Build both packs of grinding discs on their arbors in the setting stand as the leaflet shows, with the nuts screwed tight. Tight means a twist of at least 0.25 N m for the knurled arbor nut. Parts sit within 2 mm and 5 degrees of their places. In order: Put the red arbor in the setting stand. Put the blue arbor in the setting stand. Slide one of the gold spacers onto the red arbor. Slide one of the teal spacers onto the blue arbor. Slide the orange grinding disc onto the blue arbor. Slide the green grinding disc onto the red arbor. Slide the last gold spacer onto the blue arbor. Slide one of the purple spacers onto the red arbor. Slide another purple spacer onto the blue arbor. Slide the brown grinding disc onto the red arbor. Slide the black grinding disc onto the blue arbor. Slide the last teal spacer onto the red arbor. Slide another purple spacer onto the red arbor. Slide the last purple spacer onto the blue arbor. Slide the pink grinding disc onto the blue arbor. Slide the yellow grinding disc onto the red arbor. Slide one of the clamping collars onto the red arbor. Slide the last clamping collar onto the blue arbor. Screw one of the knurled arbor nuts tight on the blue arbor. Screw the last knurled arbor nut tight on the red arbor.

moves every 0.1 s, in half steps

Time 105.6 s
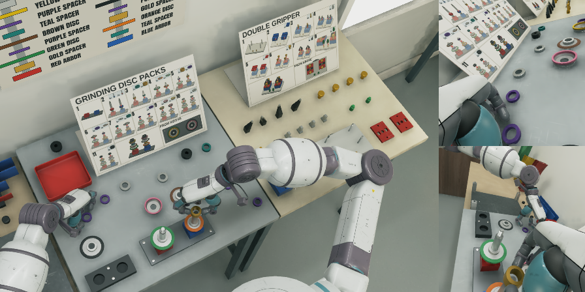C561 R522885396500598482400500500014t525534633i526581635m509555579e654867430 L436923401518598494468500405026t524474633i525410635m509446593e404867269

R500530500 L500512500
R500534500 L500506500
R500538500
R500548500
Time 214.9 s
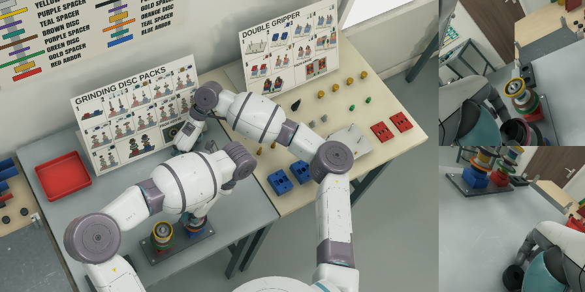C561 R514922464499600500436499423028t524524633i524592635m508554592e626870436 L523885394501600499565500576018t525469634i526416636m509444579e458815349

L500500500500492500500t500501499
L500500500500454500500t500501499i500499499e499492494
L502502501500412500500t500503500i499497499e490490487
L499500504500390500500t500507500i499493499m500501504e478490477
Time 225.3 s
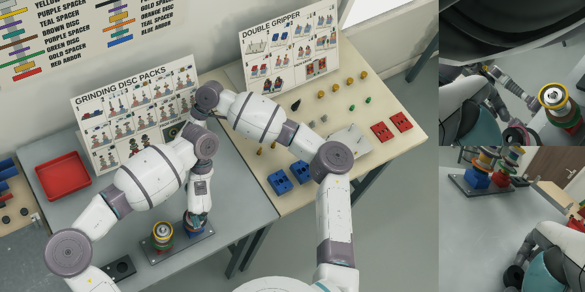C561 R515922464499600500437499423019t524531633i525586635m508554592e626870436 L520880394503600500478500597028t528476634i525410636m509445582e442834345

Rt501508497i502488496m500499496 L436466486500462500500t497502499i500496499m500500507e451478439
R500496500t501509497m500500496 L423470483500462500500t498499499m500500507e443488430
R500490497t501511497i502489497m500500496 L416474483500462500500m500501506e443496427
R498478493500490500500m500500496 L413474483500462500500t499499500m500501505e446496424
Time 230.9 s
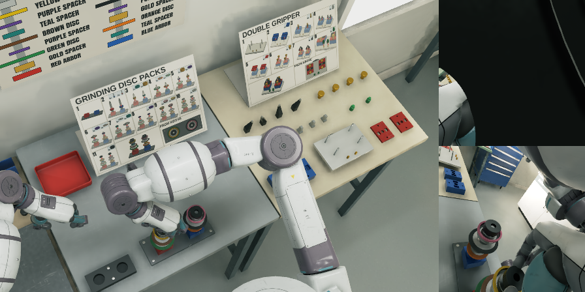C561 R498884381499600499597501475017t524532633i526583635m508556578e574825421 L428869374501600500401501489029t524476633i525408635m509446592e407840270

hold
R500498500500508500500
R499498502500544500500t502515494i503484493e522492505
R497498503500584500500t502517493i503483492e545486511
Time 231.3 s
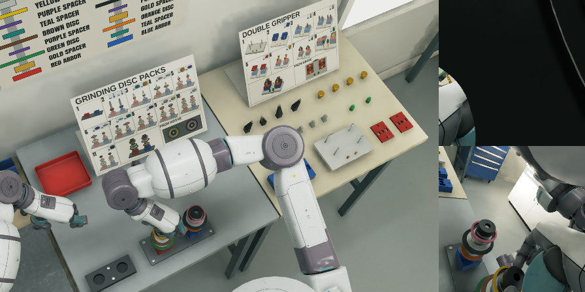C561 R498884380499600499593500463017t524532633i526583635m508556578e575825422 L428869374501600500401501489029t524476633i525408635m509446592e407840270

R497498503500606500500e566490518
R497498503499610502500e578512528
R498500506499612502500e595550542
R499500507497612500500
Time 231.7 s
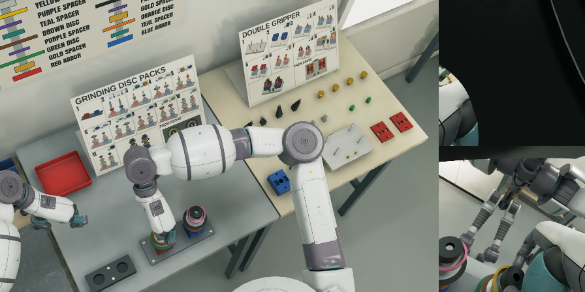C561 R498884381500600500532500405017t525532633i526583635m508556578e590827427 L428869374501600500401501489029t524476633i525408635m509446592e407840270

R501500506497612500500e615546533
R501500506499612502500
R501500506499612502500e621490504
R501500506500610503500e615454486
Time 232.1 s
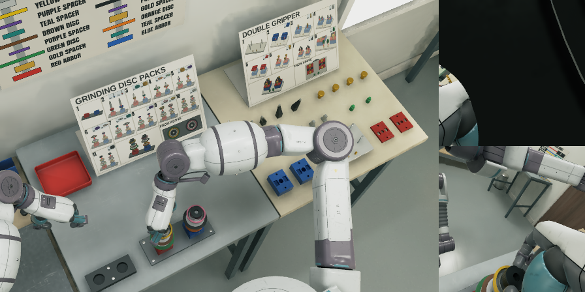C561 R497884382501600499454500411017t525532633i526583635m508556578e612830431 L428869374501600500401501489029t524476633i525408635m509446592e407840270

R502500504500602503500e600434473
R503500505500594503500
R505500504500584503500e562410453
R503500503500570503500
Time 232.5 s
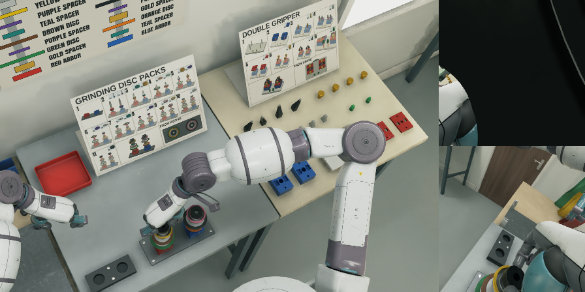C561 R498884382500600499413499451017t525532633i526583635m508556578e628814424 L428869374501600500401501489029t524476633i525408635m509446592e407840270

R503500503500560503500e523406444
R503500503502556501500e512420450
R503500503503556500500e507454469
R503502503501556498500e502484488
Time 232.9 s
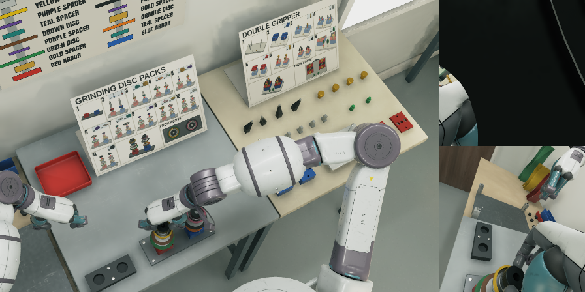C561 R498884382499600499400499495017t525532633i526583635m508556578e631800415 L428869374501600500401501489029t524476633i525408635m509446592e407840270

R503500503500556500500e495492493
R502500501502558501500e488492495
R502500501503562500500e476500504
R502500501501570498500e459516515
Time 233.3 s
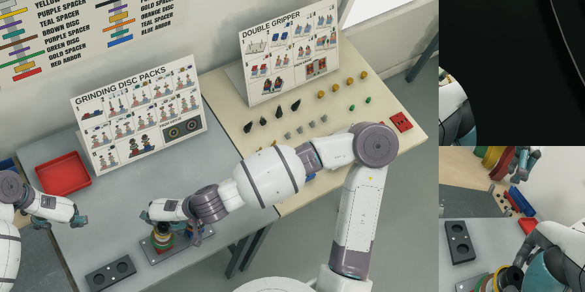C561 R499884382499600498405500531017t526532633i526583635m508556578e629799415 L428869374501600500401501489029t524476633i525408635m509446592e407840270

R501500498501578498500e441526524
R501500498501588498500e416538530
R501500498501598498500e389542528
R501500496501604498500
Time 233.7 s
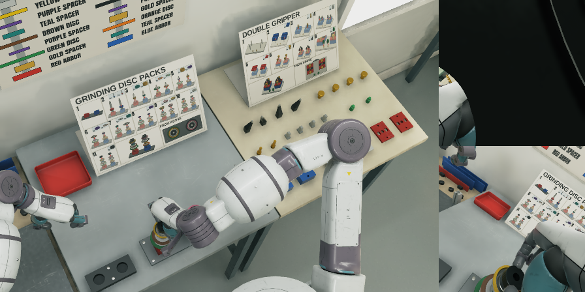C561 R499884382498600498449501586017t525532633i526583635m508556578e614807420 L428869374501600500401501489029t524476633i525408635m509446592e407840270

R501500496503608497500
R501500496501610496500e376452453
R501498496501610496500
R501498496501610496500e399470453
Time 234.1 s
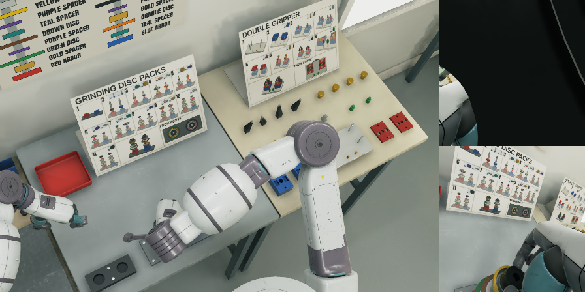C561 R499884382497600498515502599017t525532633i526583635m508556578e591800414 L428869374501600500401501489029t524476633i525408635m509446592e407839270

R499498494499610494500
R498498496499580494500
R500498497501536496500
R501496498500508497500
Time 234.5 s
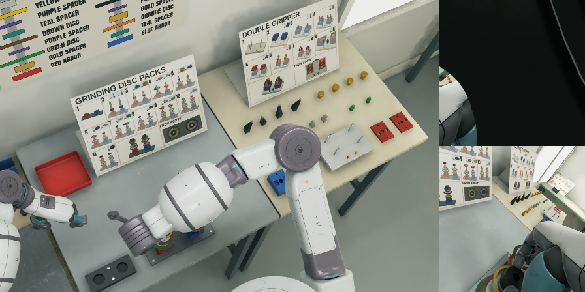C561 R499884381499600500565501576017t525532633i526583635m508556578e578798408 L428869374501600500401501489029t524476633i525408635m509446592e407840270

hold
hold
R500500500500500500500
hold
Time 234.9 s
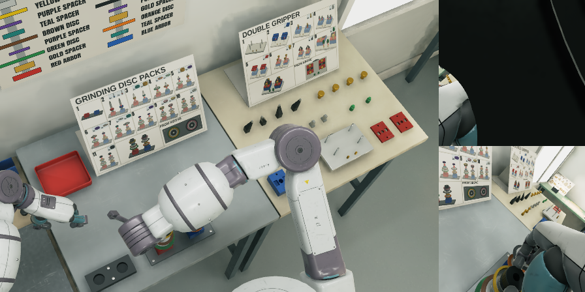C561 R499884381499600499565501576017t525532633i526583635m508556578e578798408 L428869374501600500401501489029t524476633i525408635m509446592e407840270

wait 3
Rt500509497i502491497
R500498500500498500500t500500501i500499500
Rt500499500i500501500
R502498501500492500500
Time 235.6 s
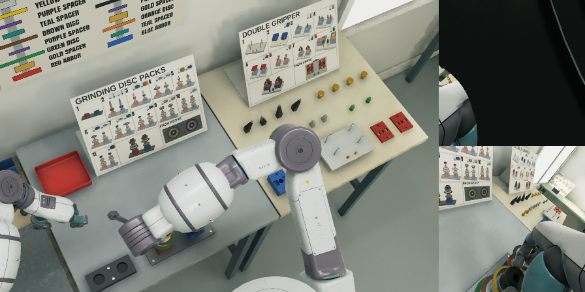C561 R499884381499600499564501577019t525531634i525585636m508556578e578798408 L428869374501600500401501489029t524476633i525408635m509446592e407840270

R503500503500454500500t500499499i500501499
R502500504499414502500t500499499e560510528
R502500504499390502500t500494501i499505500m500500501
R503500505500384503500t499493500i499506500m500499506e605530545
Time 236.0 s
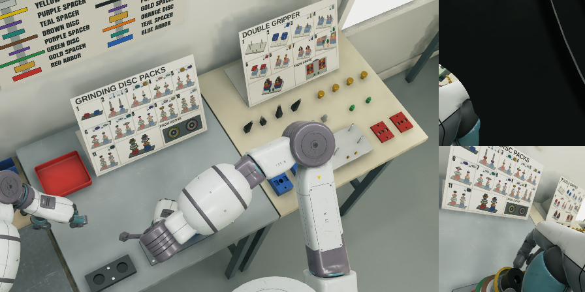C561 R499884382500600499508501600025t525527634i525588635m508556579e588800413 L428869374501600500401501489029t524476633i525408635m509446592e407840270

R502502504499382504500t499494500m500498509
R500502503499384504500t499496499m500498509e630556550
R499500504499390504500t500501500m500500507
R499500502499394504500t500503500m500501505e618576540
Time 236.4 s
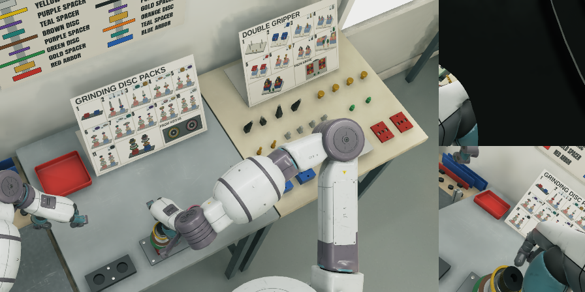C561 R499884382500600500434501575029t524523633i525591635m508554590e611811423 L428869374501600500401501489029t524476633i525408635m509446592e407840270

R499500502497402503500
R497500503497410503500m500500502e581572525
R496500502496414505500
R494502501496418505500e546562517
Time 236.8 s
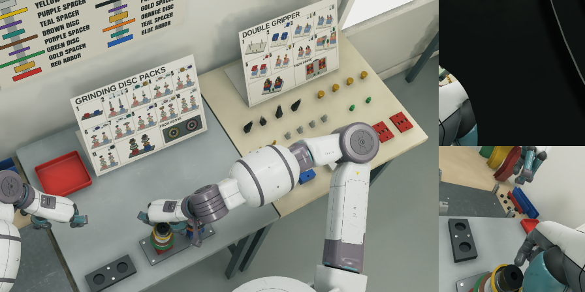C561 R499884382500600500402500520027t524525633i525591635m508554592e627825428 L428869374501600500401501489029t524476633i525408635m509446592e407840270

R497500500496420502500
R496500499496422502500
R496500499496422502500
R496500499496422502500e476564519
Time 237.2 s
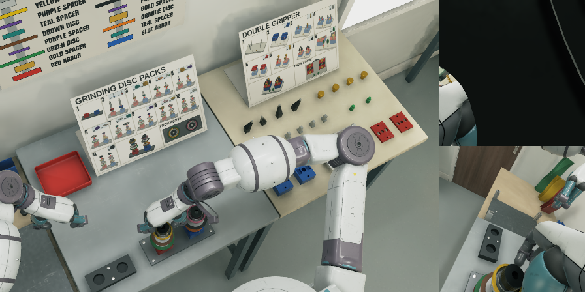C561 R498884382499600500406499465027t524525633i525591635m508554593e629837432 L428869374501600500401501489029t524476633i525408635m509446592e407840270

R496500499497420500500
R496500499499414502500e440558516
R495502496497408500500
R495498496498400499500e400548508
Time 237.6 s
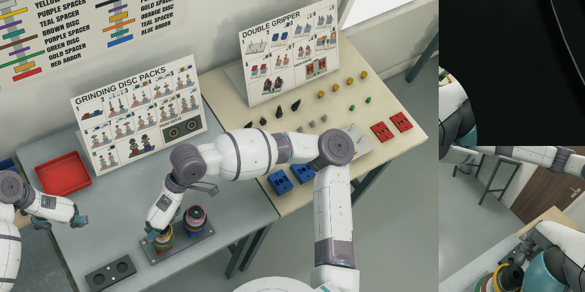C561 R498884382498600500437499422027t524525633i525591635m508554593e618849435 L428869374500600500401500489029t524476633i525408635m509446592e407840270

R497498495498390499500e385534501
R497498495500384500500
R497498495501382498500e369520486
R499500494503382497500e373506478
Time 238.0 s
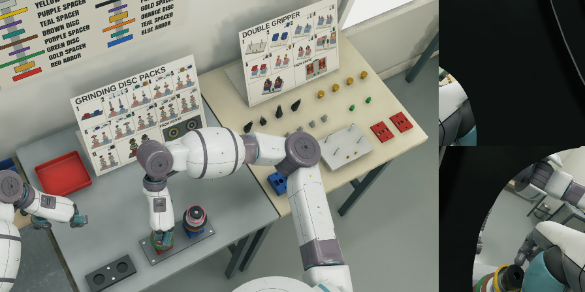C561 R498884382497600499522499403027t524525633i525591635m508554593e595856434 L428869374501600500401500489029t524476633i525408635m509446592e407840270

R499500494503382497500e386468471
R499498494503384497500e414412466
R501496496503386497500e432370457
R504496495504392498500e449350448
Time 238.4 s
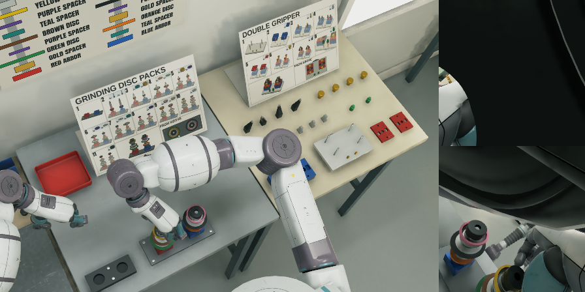C561 R498884381498600498587501450027t524525633i525591635m508554593e577842428 L428869374501600500401501489029t524476633i525408635m509446592e407840270

R503496497503398500500e464352442
R503496500503408500500e479370444
R503498500503440500500e488420461
hold
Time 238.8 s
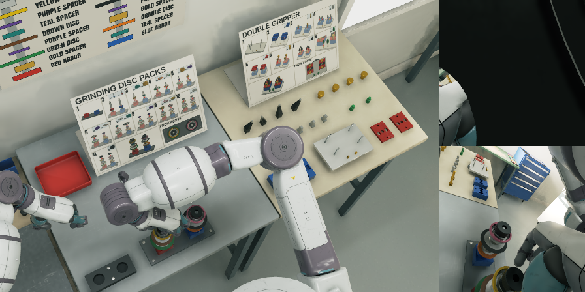C561 R499884380499600498600501502027t524525633i525591635m508554593e573818418 L428869374501600500401501489029t524476633i525408635m509446592e407840270

R502500501501496498500
hold
hold
R498504496502502501500t500502500i500498500
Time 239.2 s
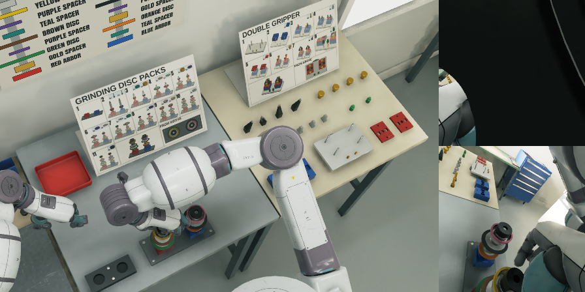C561 R499884381499600499600501502027t524525633i525591635m508554593e572818418 L428869374501600500401501489029t524476633i525408635m509446592e407840270

R498506493t500505500i501495500
R498506496502502501500t500505500
Rt500504500i501495500
Ri500495500
Rt500497500i500499500
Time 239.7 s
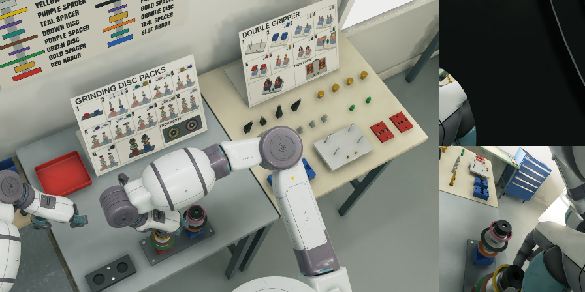C561 R498885380499600500600501500019t524530634i525585636m508554593e572818417 L428869374501600500401501489029t524476633i525408635m509446592e407840270

Rt501504498i501494498m500500498
R500500500500506500500t501511496i502488495m500500496
R498500499500544500500t501517494i503484492e512494502
R497500500500586500500t501515495i503485493m500500496e526490506
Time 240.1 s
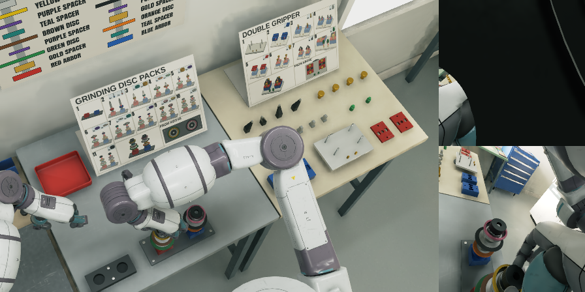C561 R498885380498600500598502480017t524532632i526583634m508554589e573818418 L428869374501600500401501489029t524476633i525408635m509446592e407840270

R496498502497610500500t502517495i503483494m500500496e548490514
R497498503497616500500m500500496
R497500503497618500500i502483493m500500496e583550547
R497502503497618500500t502516494m500500496e596594563
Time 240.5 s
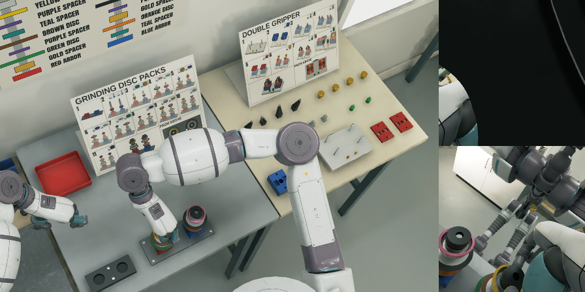C561 R497885380499600501552502415016t524532633i526583635m508554584e584819423 L428869374501600500401501489029t524476633i525408635m509446592e407840270

R501502506496618502500e610598559
R501502506496618502500m500500497
R500502503496618502500e624502513
R500502503497616503500m500501498e623466495
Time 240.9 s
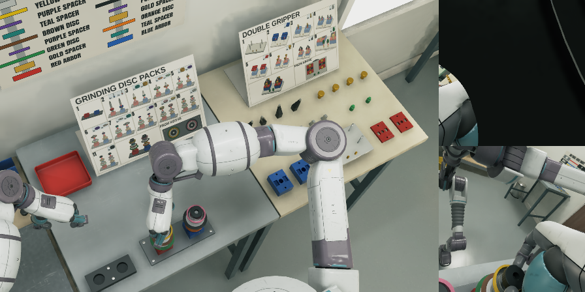C561 R497885381500600501471501404016t524532633i526583635m508554580e606829430 L428869374501600500401501489029t524476633i525408635m509446592e407840270

R502502504497612503500e616446481
R503502503497604503500
R498500499500464500500e465520508
hold
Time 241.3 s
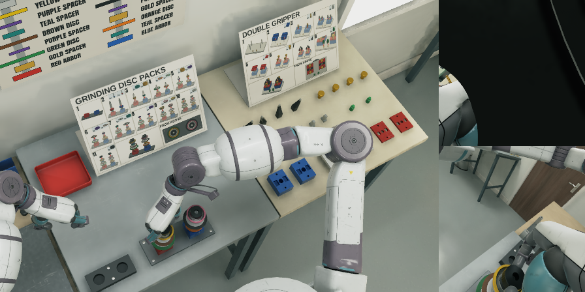C561 R498884381500600501435501424017t524532633i526583635m508555579e621821427 L429869374501600500401501489029t524476633i525408635m509446592e407840270

hold
hold
hold
hold
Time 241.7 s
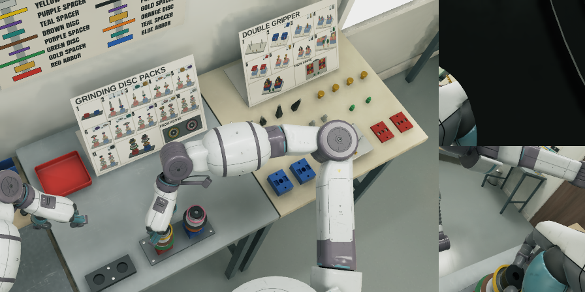C561 R497885381500600501458500409017t525532633i526583635m508555579e614826429 L429869374501600500401501489029t524476633i525408635m509446592e407840270

hold
hold
R500500500500514500500e510512503
R500500500500526500500e523518506
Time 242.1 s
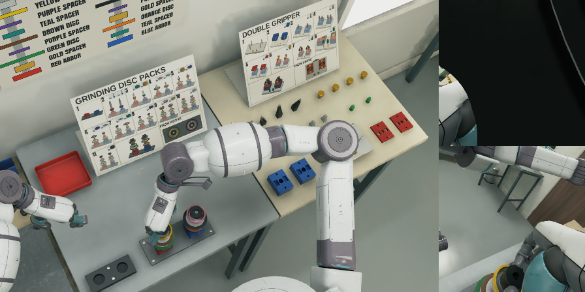C561 R497885381500600501452501412017t524532633i526583635m508555579e614827430 L428870374501600500401501489029t524476633i525408635m509446592e407840270

R502502501500534500500
R500502500502534501500
R500500500502534501500
R500502500500534500500e531488494
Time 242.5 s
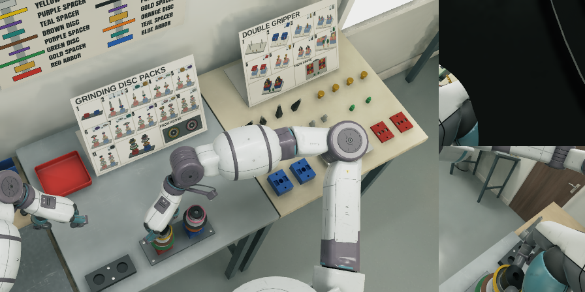C561 R497885381500600501432501426017t524532633i526583635m508555579e620825429 L428869374501600500401501489029t524476633i525408635m509446592e407840270

R500502503500534500500e527502499
R502502501502534501500
R502502501502534501500e525492495
R500502500500530500500e520498498
